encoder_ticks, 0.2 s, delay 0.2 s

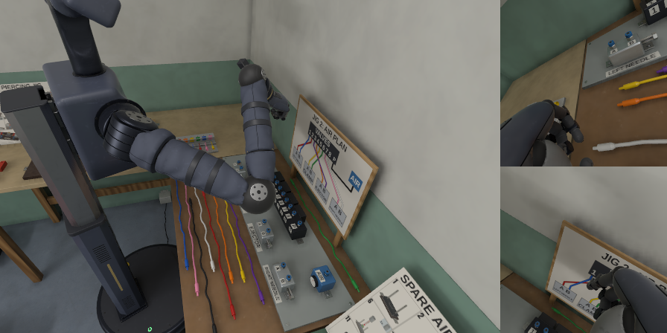R joints 59 51 -31 123 58 -98 65, 517 -220 403, 9 28 -96, 98 -19 4, 72, tips 15 -12 123, 15 106 124, 6 43 74, -10 40 66, -21 39 60. L joints -21 20 -37 136 -26 -78 46, 318 118 76, 7 -1 -100, -99 -8 -7, 11, tips 18 -29 107, 17 -65 108, 7 -44 74, -10 -40 66, -21 -39 60. Torso joints 785. Base. Camera -30 -820 843, 48 61 -63, 81 -59 4
2719,2629,1693,3449,2711,930,2789,72,15,-12,123,15,106,124,6,43,74,-10,40,66,-21,39,60,1814,2279,1630,3600,1757,1159,2567,11,18,-29,107,17,-65,108,7,-44,74,-10,-40,66,-21,-39,60,785,0,0,2048

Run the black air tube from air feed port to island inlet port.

2506,2601,1900,3446,2614,926,2798,72,15,-12,123,15,106,124,6,43,74,-10,40,66,-21,39,60,1813,2279,1630,3599,1756,1160,2568,11,18,-29,106,17,-65,108,7,-44,73,-10,-40,66,-21,-39,60,786,0,0,2048
